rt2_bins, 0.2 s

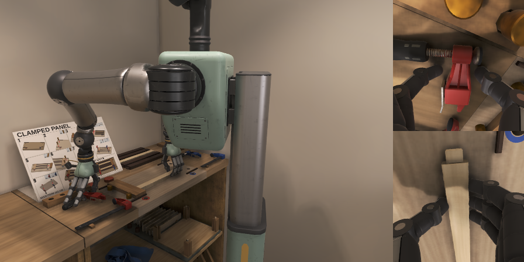R 263 -383 883, -2 2 -100, -91 41 3, 22, tips 0 -21 144, 23 19 146, 0 19 146, -23 19 146. L 521 -75 881, 0 1 -100, -11 -99 -1, 40, tips 0 30 145, 23 -101 130, 0 -28 146, -23 -101 131. Base. Camera -119 852 1413, 20 -95 -24, -98 -21 1

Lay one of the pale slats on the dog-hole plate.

0 128 128 128 128 128 128 240 128 128 128 128 128 128 128 128 128 128 128 128 128 128 128 128 128 128 173 128 128 128 128 129 130 128 128 128 128 128 128 128 128 128
